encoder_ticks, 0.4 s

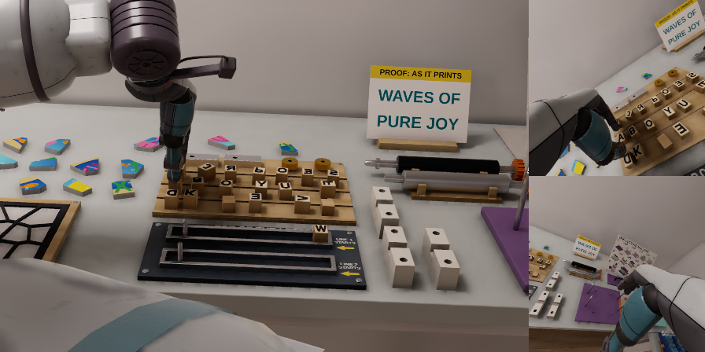R joints 128 63 -62 101 -105 89 -146, 774 -385 313, 0 0 -100, 100 0 0, 119, tips 21 -14 152, 30 130 154, 6 130 155. L joints 119 43 -81 103 49 -89 81, 841 172 60, 1 0 -100, -93 -38 -1, 13, tips 21 -34 153, 23 -81 154, 9 -54 92. Torso joints 281. Camera 26 -273 502, 84 32 -45, 37 -93 5
3508,2768,1344,3196,850,3064,387,119,21,-14,152,30,130,154,6,130,155,3396,2535,1128,3223,2600,1037,2966,13,21,-34,153,23,-81,154,9,-54,92,281

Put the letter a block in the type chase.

3508,2768,1344,3197,850,3064,387,119,21,-14,152,30,130,154,6,130,155,3394,2540,1128,3223,2598,1039,2964,14,21,-34,153,23,-82,155,9,-54,93,281
